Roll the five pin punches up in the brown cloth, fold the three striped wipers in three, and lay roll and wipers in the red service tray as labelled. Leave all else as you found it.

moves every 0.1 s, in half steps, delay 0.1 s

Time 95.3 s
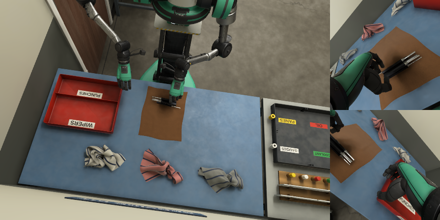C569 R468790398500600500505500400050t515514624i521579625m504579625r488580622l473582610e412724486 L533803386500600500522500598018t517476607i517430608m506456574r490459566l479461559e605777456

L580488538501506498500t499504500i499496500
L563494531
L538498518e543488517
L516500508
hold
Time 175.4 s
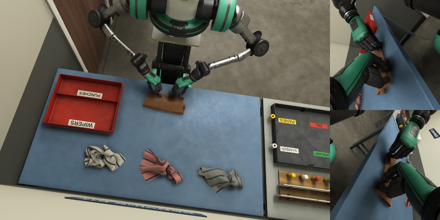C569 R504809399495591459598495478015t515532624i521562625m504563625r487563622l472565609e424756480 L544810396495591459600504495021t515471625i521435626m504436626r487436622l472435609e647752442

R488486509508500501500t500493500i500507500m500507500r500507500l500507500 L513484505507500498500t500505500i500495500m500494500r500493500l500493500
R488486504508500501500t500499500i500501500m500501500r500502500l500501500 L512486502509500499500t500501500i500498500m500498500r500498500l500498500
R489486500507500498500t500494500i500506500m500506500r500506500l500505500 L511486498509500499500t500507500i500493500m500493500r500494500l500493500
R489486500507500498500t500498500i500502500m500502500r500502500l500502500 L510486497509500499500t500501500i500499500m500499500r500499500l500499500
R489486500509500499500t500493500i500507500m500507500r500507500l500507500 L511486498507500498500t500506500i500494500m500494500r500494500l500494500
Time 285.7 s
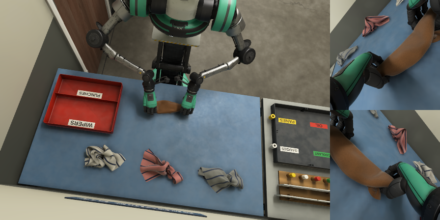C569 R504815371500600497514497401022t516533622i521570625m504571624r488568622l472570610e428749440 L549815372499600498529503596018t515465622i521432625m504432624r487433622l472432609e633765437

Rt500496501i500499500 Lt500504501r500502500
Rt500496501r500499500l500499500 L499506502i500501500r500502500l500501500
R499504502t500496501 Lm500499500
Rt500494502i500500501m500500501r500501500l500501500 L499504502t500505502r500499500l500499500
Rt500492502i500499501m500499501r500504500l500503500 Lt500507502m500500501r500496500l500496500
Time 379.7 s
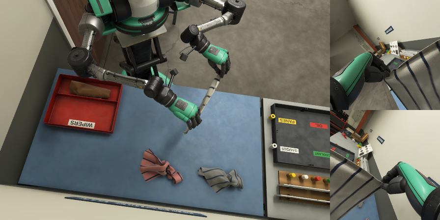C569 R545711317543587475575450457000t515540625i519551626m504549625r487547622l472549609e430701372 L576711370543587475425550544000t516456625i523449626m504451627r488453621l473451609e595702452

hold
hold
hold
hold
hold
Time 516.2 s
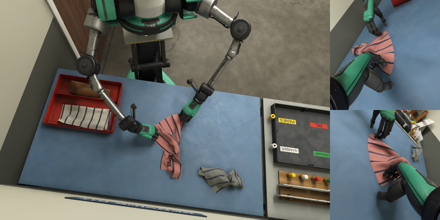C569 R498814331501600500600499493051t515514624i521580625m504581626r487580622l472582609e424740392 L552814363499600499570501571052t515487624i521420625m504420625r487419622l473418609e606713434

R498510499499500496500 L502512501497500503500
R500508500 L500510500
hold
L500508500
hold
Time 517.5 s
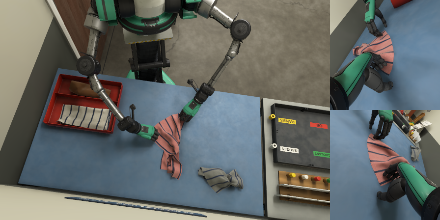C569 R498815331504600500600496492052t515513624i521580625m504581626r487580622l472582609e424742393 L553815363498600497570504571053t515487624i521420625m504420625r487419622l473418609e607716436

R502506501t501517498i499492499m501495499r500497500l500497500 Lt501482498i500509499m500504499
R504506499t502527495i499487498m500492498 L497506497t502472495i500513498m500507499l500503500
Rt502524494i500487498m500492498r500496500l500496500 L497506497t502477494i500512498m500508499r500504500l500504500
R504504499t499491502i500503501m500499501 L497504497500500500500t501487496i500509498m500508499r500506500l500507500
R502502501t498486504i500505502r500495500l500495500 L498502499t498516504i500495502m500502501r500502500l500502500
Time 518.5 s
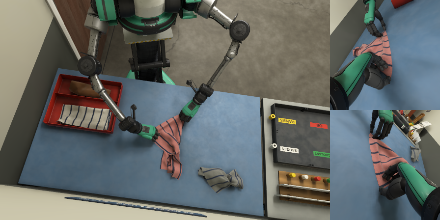C569 R500815331504600499600496492023t515531623i521568625m504571624r487567622l472569609e426742393 L551815362498600497570504571027t515472624i521430625m504430626r487431622l472429609e606716434

R506506500t503524491i500486496m500493498r500498500 L500510500t501483495i500512497m500506498
Rt502517493i500489497m500493499r500497500l501497500 L498508499t503473489i499516495m500508497
R504504499t501509497i500493498m500495500r500496500l501496500 L496504499t503478491i499513496m500507498r500502500l500502500
R502504501i499493498m500496500r500496500l500496500 L496502499t501488495m500505499r500503500l500503500
R502506501t502507498i499491498m500496500r500496500l500496500 Lt500498501i500504500m500502501r500503500l500503500
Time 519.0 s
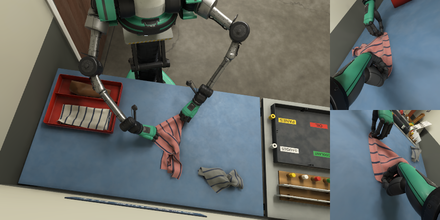C569 R501815331505600500600495492000t516551617i521558623m504562623r487563622l473565609e426742393 L551816361498600497570504571000t517451617i520443622m504438622r487436622l472434609e606716434

R502506501t502507497m500496499r500496500l500496500 L497502497t498516507i501496503m500499503
R503506499t502509497i500489497m500496500 Lt499514507i501497503m500500503r500503500l500503500
R504508499t502510495i500489496r500497500l500497500 L497504497i501498502m500502502
R504508499t503511495i499488496m500497500 L497506497t500503502i500501501m500503501r500504500l500504500
Rt503512495i499488496m500497499r500497500l500497500 L499506497t500496499i500503499m500501499r500505500l500505500
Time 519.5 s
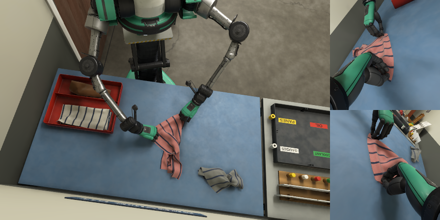C569 R502815331505600499600495492000t515552618i521556623m504557623r487558622l472560609e427742392 L550815361498600497570504571004t515461623i521442625m504442625r487441622l472439609e605716433

R504506499m500497499 L499508497t502483494i499509497m500504498r500505500l500505500
Rt503513494i499487495m500496499r500498500l500498500 L499506497t504473487i499514494m500507497
R504508499i499486495r500498500l500498500 L499504497t503478489
R502508501 L501504498r500501500l500501500
Rt504514493m501496498 Li499512495r500501500
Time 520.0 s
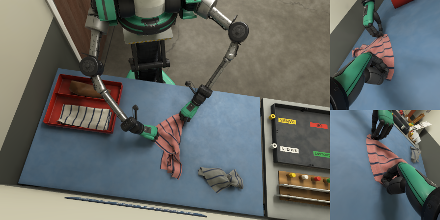C569 R502815331505600500600495492000t514552619i521556624m504556623r487555622l472557609e428742392 L550816360498600497570504571000t514452620i521446624m504446623r487446622l472444609e605716433

R501502498500500500500r500499500l500499500 L501500498t501506504i500501502m500501502r500506500l500505500
Ri499486494 Lt501505504l501506500
Lt501502503i501503501m500503501r500505500
Rm500495498 Lt501497501i500505499m500505500
Lt501496500i500507498m500505500
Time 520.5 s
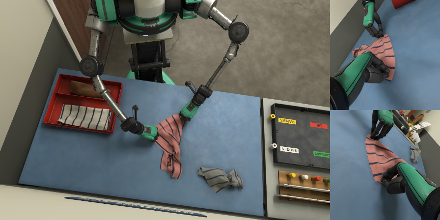C569 R502815331505600499600495492000t515552619i522556625m505556623r487554622l472555609e428742392 L549815360498600497570504571000t514456624i521447626m504448626r487452622l473451609e605716433

Lt501495498i499505498m500501499
R500502500r500499500l500499500 Lt502483493i499513495m501506497
R500500500t503514492 Lt504471488i498518493m501509496
R500496500 L500500500t505468485i497521491m501510496
R502490501 L499496502m501509495
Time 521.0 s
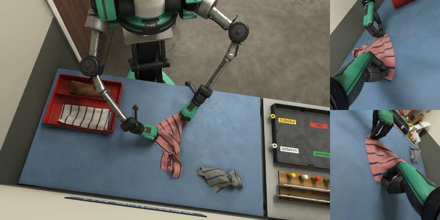C569 R502815331505600499600495492000t515552619i522556625m504555623r487553622l472554609e428742392 L549815360498600497570504571000t514453624i522448626m504451625r487453622l473451609e605716433

R502484501 L499492502t505470485
R499482502i498485494 L500488500t505470485m500510495e509504512
R499482502 L500488500t504471485
R499486502t500491506i500497501m500498502r500494500l500495500 L502492501500498500500t503482491i497512495m500504497r500496500l499497500
R502492501i500496501r500498500l500499500 L500494500t502503499i498500498m501494500r500493500l499493500
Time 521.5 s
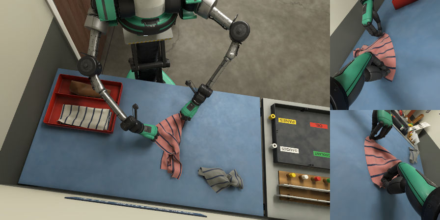C569 R503811331505600499600495492000t515552619i520557625m504555624r487552622l472554609e426741392 L549813360498600497570503571000t513451624i523449626m503452625r487453622l473451609e606716434

Ri500493499m500497501 Lt502511500i498493499m500491500r500490500l500492500
Rt501501500i500493498m500498499l501501500 Lt501513501i499492500m500493500r501493500l500493500
Rt501503499 Lt501512501i500495500m500494500r500494500l500494500
Rm500499499 Li500498500l500495500
L500498500t500504500i499498499m500496500r500496500l500495500
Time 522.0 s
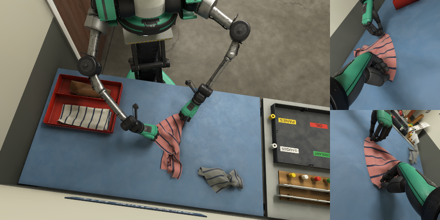C569 R503811331505600499600495492000t515545624i522554626m504553625r487550622l473553609e426741392 L550813360498600497570504572008t515464624i522441626m504442625r487442622l472440609e606715434

R497498501 L502496501500496500500t500508500i499493500m500492500r500492500l500492500
R496496501501500498500r500501500l500501500 L502494501500494500500t500504500i500496500m500495500r500496500l500496500e503494503
R494494500499500496500t501499500i499498499m500501500r500503500l500503500 L501490503501490498500t500505500i500495500m500495500r500495500l500496500e503488503
R493494502499500496500t500495500i499501499m500503500r500505500l500505500 L502488505503486499500t500495500i500505500m500504500r500506500l500505500e503484503
R491494501499500496500t500490500i500508500m500506500r500507500l500506500 L505484504503482499500i500504500r500506500e503484503
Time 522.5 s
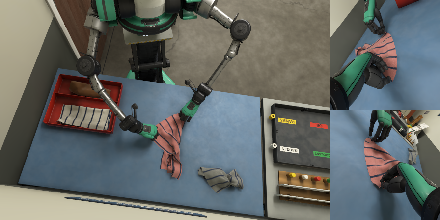C569 R502810331507600499599493492000t515544624i521554626m504553625r487552622l473555609e424741392 L550811361499600498566503575021t515471624i521435625m504435625r487434622l472433609e606714434

R493496502499500496500t500494500i500503499m500503500r500504500l500504500 L506486506503482499500t500495499i500502499m500501499r500503500l500503500e509496512
R494498500499500496500t500491500i500507500m500506500r500507500l500507500 L506486506502480501500t500501500i500501500m500501500e514512520
R494500500499500496500t500496500i500502500m500503500r500504500l500505500 L508488507500478500500t500502501e518524527
R491504501499500496500t501493500i500506500m500507500r500507500l500507500 L509490510501476498500i500500501m500500501r500499500l500499500
R491504501499500496500t501496500i500503500m500504500r500504500l500504500 L510488508501476498500t500504500i500496500m500496500r500496500l500496500
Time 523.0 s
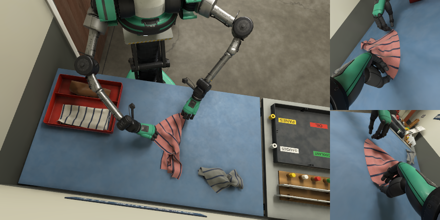C569 R500809331511599499599489492015t515532624i521562625m504562625r487562622l473565609e421742393 L552808363500600499549501587014t515468625i521439625m504439625r487438622l472437609e610715440

R494506500499500496500t500494500i500506500m500506500r500506500l500506500 L507488509502476501500t500504500i500495500m500495500r500495500l501495500
R496506499499500496500i500504500m500503500r500503500l500503500 L506490508500476500500i500497500m500497500r500497500l501497500
R500506500t500496500i500504500m500503500r500503500l500503500 L507492509500476500500t500504500i500497500m500497500r500497500l500497500
R499506502 L508492507500478500500t500504500i500496500m500497500r500497500l500496500
R499508502i500501500 L508492507500478500500i500497500
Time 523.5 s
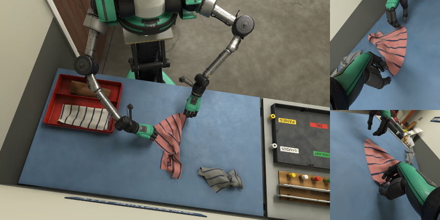C569 R499811331514599498599486492027t515526624i521568625m504567625r487568622l473570609e421743394 L554806364500600500532500595025t515473624i521434625m504433625r487433622l472431609e612718444

R500510500 L506492508500478500500t500503500i500497500m500497500r500497500l500497500
R502512501 L506494508500478500500
R500510500 L504494506500480500500
R498508499 L504498506500486500500
R500504500 L501498504500492500500
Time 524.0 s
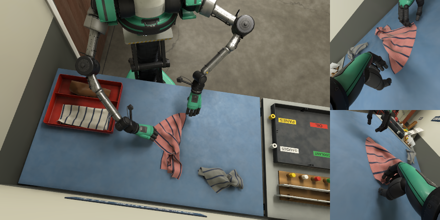C569 R499814331514599499599486492028t515525624i521568625m504568625r487568622l473571609e422744395 L555804366500600500514500599032t515476624i521430625m504430625r487430622l472428609e613720446

hold
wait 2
Rr500499500l500499500
R502500501t500505500i500498500m500499500r500497500l500497500
R504500501t501511498i500494499m500498500
R504500499t501512497m500497499r500496500l500496500
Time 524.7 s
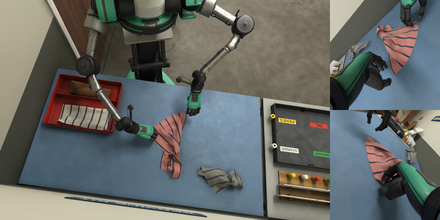C569 R499814331514599498599486492025t515528624i521567625m504567625r487567622l472569609e422745395 L555804367500600500511500599032t515476624i521430625m504430625r487430622l472428609e613720446

R504500499t501515496i499492498m500495499
R504498499501500498500t499495502i500501501m500499501
Rt499494503i500500501m500497501r500498500l500498500 L500500500
R502500501t500495502i500501501m500500501r500496500l500496500
Rt501509498i500495499m500497499r500495500l500495500
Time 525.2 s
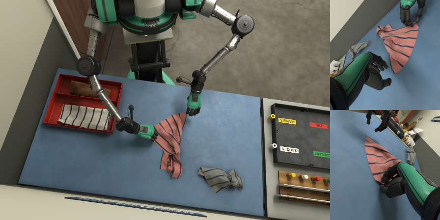C569 R500814331514599499599486492015t515533624i521562625m504563625r487563622l472565609e423745395 L555804366500600500511500599032t515476624i521430625m504430625r487430622l472428609e613720446

R502500501t500503500i500496500m500496500
R504500501i500499500m500499500r500497500l500497500
Rt500503499i500498499m500498499r500497500l500497500
R504500501t500501501i500497500m500496500r500499500l500499500
Rt500501500i500499500m500499500r500498500l500498500
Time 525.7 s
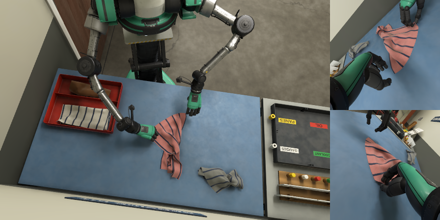C569 R501814331514599499599486492004t516539623i521557624m504559625r487556622l472558609e424745395 L555804367500600500511500599032t515476624i521430625m504430625r487430622l472428609e613720446

R503500499502500501500t499497501i500502501m500500501r500497500l500498500
R503500499t500503501i500497501m500496501r500494500l500495500
Rm500495500r500494500l500495500
Rt500504500i500494500m500494500r500494500l501495500
Rt500506499i500493499m500494499l501495500
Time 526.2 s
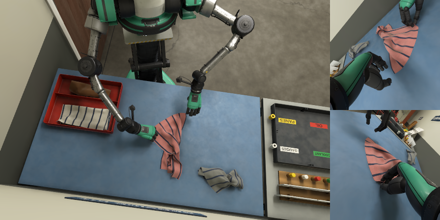C569 R502814331514599500599486492001t515540625i521555626m504555626r487550622l472553609e425745394 L555804367500600500511500599032t515476624i521430625m504430625r487430622l472428609e613720446

Rt500507499i500493498m500494499
Rt500502499i500492498m500493499
Rt500509497i499494498m500496498
Rt501517494i499490497m501494497
Rt502526490i498487495m501493496
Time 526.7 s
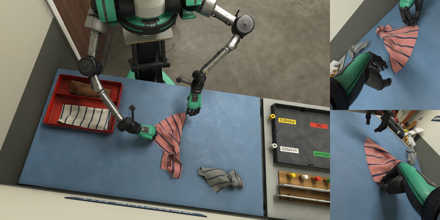C569 R502814331514599500599486492000t515537626i521551626m504552627r487547622l473549609e425745394 L555804367500600500511500599032t515476624i521430625m504430625r487430622l472428609e613720446

Rt502527490i499488495
Rt502526490
R500500500
R501494503
R503488503
R503474503498504499500
R505462504498506499500
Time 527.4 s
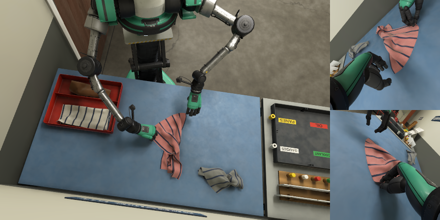C569 R502813331514599500599486492000t516539626i522552626m504553627r487547622l473549609e424745394 L555804366500600500511500599032t515476624i521430625m504430625r487430622l472428609e613720446

R506456506498508499500
R508456507500510500500
R510456508500512500500e477476494
R514456507500514500500e479472495
R516456510500514500500
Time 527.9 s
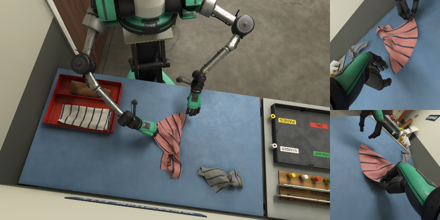C569 R504802333514599497598486483000t516539626i522552626m504553627r487547622l473549609e416738394 L555804367500600500511500599032t515476624i521430625m504430625r487430622l472428609e613720446

R516456510500514500500
R516458510500512500500
R518456510500512500500
R518458510502514501500
R516458510500516500500
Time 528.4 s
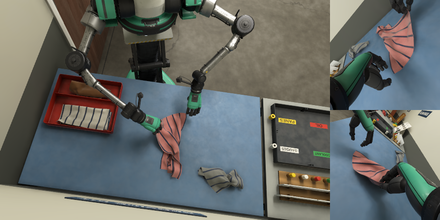C569 R508792335513599496595486473000t516539626i522551626m504553627r487547622l473549609e414734393 L555804367500600500511500599032t515476624i521430625m504430625r487430622l472428609e613720446

R516458510500516500500
R517456512501516498500
R517458512501516498500e496474494
R517460512500516500500
R519458513500516500500
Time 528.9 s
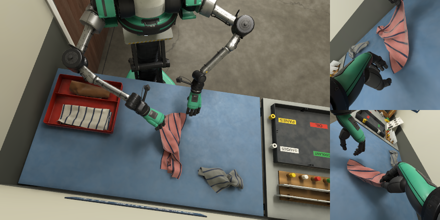C569 R512781338513599494590486460000t515545624i522552626m504549625r487547622l473549609e412728392 L555804367500600500511500599032t515476624i521430625m504430625r487430622l472428609e613720446

R519458513500516500500
R519460513500516500500
R517464512500516500500
R513472511500512500500
R508482507
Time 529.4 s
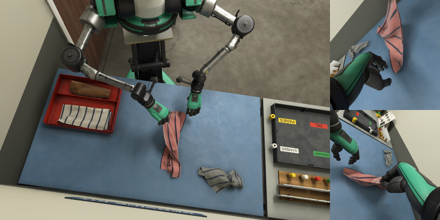C569 R517771341512599492584486447000t515545624i522552626m504549625r487547622l473549609e413724390 L555804367500600500511500599032t515476624i521430625m504430625r487430622l472428609e613720446

R505490504500502500500
hold
hold
hold
hold
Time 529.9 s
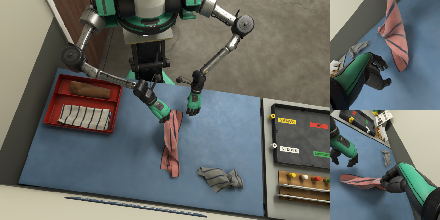C569 R518768342512599492582486445000t515545624i522552626m504549625r487547622l473549609e413723390 L555804366500600500511500599032t515476624i521430625m504430625r487430622l472428609e613720446

hold
hold
hold
hold
hold
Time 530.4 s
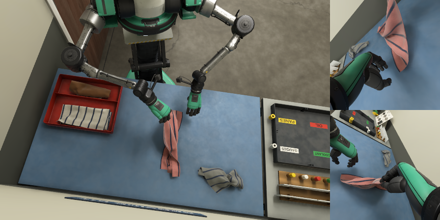C569 R518768342512599492582486445000t515545624i522552626m504549625r487547622l473549609e413723390 L555804367500600500511500599032t515476624i521430625m504430625r487430622l472428609e613720446

R500498500 L499498502499496502500
R500494500 L499498504499492504500
R503488499 L496498505497486508500
R505484498 L493498508496480511500
R505482498 L492496510493478514500
R503482497 L492498510493476514500
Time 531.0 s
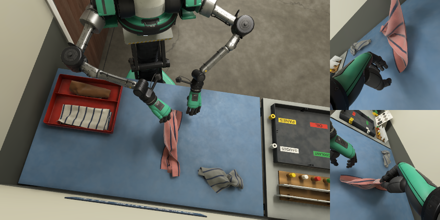C569 R519766341512599492582486445000t515545624i522552626m504549625r487547622l473549609e414722390 L554804367495600498502502600032t515476624i521430625m504430625r487430622l472428609e614722448

R503482497 L493496508495476515500
R506482496502502501500 L492498510495476515500e502506507
R506480496 L492498510493476514500
R505480498 L492498510493476514500
R503482497 L492496510495476515500
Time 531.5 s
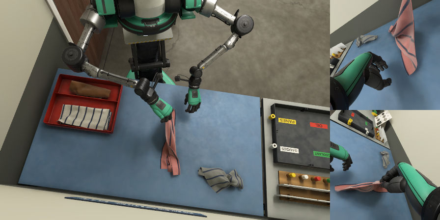C569 R520762340511599493582486444000t515545624i522552626m504549625r487547622l473549609e416720389 L552803369484598489480507598032t515476624i521430625m504430625r487430622l472428609e615724451

R503482497 L492496510495476515500
R505482498 L492498510493476513500
R505480498 L492498510493476513500
R506480496e505488498 L492498512495476515500
R504480495e503482497 L492498512495476515500
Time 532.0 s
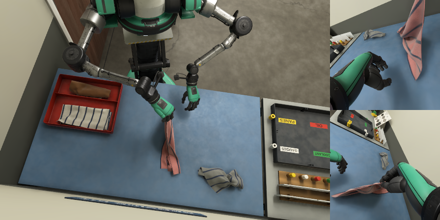C569 R521757340511599493582486444000t515545624i522552626m504549625r487547622l473549609e417718388 L549802372474594478456508589032t515476624i521430625m504430625r487430622l472428609e614729453

R505482498e505488498 L492498510493476514500
R505482498 L490498509493476514500
R505482498 L490496509495476515500
R503482497 L492500512495476513500
R503482497 L492498512495476513500
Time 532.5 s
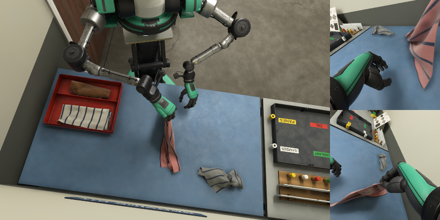C569 R522753339511599492582486444000t515545624i522552626m504549625r487547622l473549609e419716387 L547801374468589468438506578032t515476624i521430625m504430625r487430622l472428609e614732454

R505480498 L490498511495476515500
R505482498 L490498509493476514500
R504482495 L492500510493478513500
R503488497 L494498506497484509500e494508492
R503492499 L496498505498490506500
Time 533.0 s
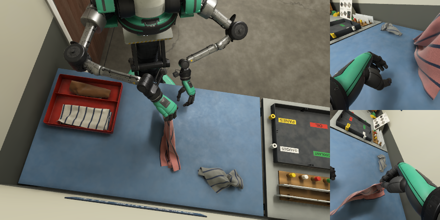C569 R523748338511599492582486444000t515545624i522552626m504549625r487547622l473549609e420714387 L545801376466583457422501563032t515476624i521430625m504430625r487430622l472428609e612737454

hold
R500496500 L499500502499498502500
hold
hold
hold
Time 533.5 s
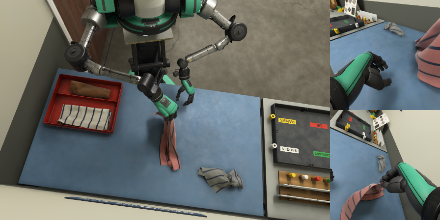C569 R524747337511599492582486444000t515545624i522552626m504549625r487547622l473549609e421714386 L544801377465582454419499559032t515476624i521430625m504430625r487430622l472428609e611737453

hold
hold
hold
hold
hold
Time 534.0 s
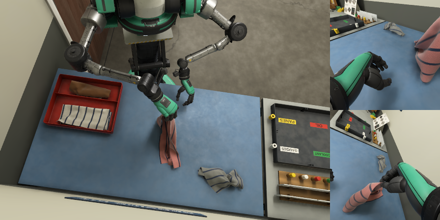C569 R524747337511599492582486444000t515545624i522552626m504549625r487547622l473549609e421714386 L544801376465582454419499559032t515476624i521430625m504430625r487430622l472428609e611737453

hold
hold
hold
hold
hold
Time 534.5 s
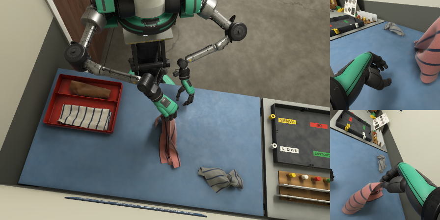C569 R524747337511599492582486444000t515545624i522552626m504549625r487547622l473549609e421714386 L544801376465582454419499559032t515476624i521430625m504430625r487430622l472428609e611737453

hold
hold
hold
hold
hold
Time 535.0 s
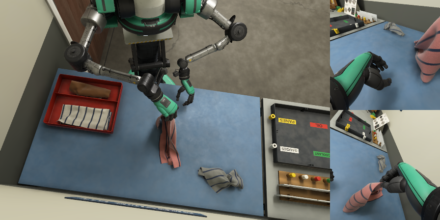C569 R524747337511599492582486444000t515545624i522552626m504549625r487547622l473549609e421714386 L544801376466582454419499559032t515476624i521430625m504430625r487430622l472428609e611737453

hold
hold
hold
hold
hold
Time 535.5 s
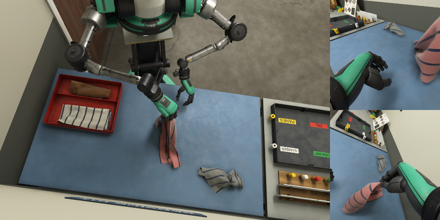C569 R524747337511599492582486444000t515545624i522552626m504549625r487547622l473549609e421714386 L544801376465582454419499559032t515476624i521430625m504430625r487430622l472428609e611737453

hold
hold
hold
hold
hold
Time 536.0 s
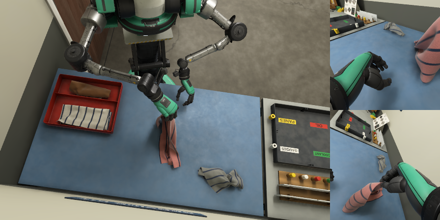C569 R524747337511599492582486444000t515545624i522552626m504549625r487547622l473549609e421714386 L544801376465582454419499559032t515476624i521430625m504430625r487430622l472428609e611737453

hold
hold
hold
hold
hold
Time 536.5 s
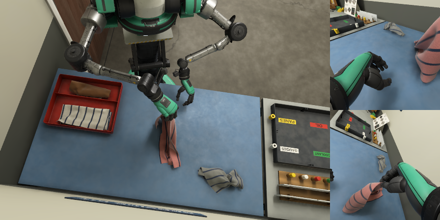C569 R524747337511599492582486444000t515545624i522552626m504549625r487547622l473549609e421714386 L544801376465582454419499559032t515476624i521430625m504430625r487430622l472428609e611737453

hold
hold
hold
hold
hold
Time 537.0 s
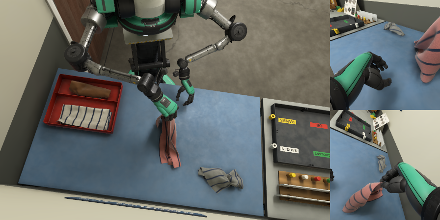C569 R524747337511599492582486444000t515545624i522552626m504549625r487547622l473549609e421714386 L544801376465582454419499559032t515476624i521430625m504430625r487430622l472428609e611737453

hold
hold
hold
R501500504500504500500
R502500507500510500500 L502498501t500501500i500499500r500499500l500499500
R502498513500516500500 L503498503
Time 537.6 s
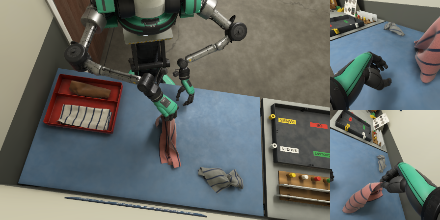C569 R524747338511599492581486443000t515545624i522552626m504549625r487547622l473549609e421714386 L544801376465582454419499559032t515476624i521430625m504430625r487430622l472428609e611737453

R502498518500522500500 L505498504m500499500
R503498522500526500500 L507498505
R503498522500528500500 L507496505i500499500r500499500l500499500
R503498522500530500500e510486497 L507496505
R503498522499530502500 L507498505t500501500m500499500
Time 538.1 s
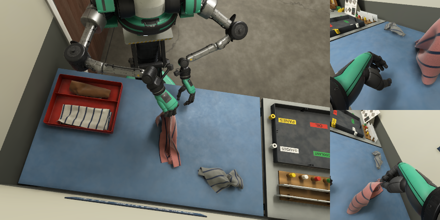C569 R524747343509599490566486427000t515545624i522552626m504549625r487547622l473549609e421712386 L546800377465582454419499559034t515477624i521429625m504429625r487428622l472426609e613736455

R503500522499528502500 L507498505
R505498523500528500500 L507498505501500498500l500499500
R505500523500528500500 L507496505
R503500522500528500500 L507496505t501501500i500499500r500499499
R503500522500528500500 L507498505
